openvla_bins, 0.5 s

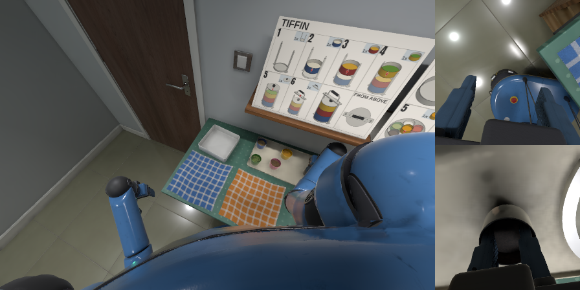R 523 149 872, 0 56 83, 91 34 -23, 27. L -348 241 739, -4 43 90, 96 -23 15, 70. Base. Camera 853, 0 -56 -83

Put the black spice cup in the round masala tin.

111 145 65 128 128 128 82 128 128 128 128 128 128 190 128 128 128
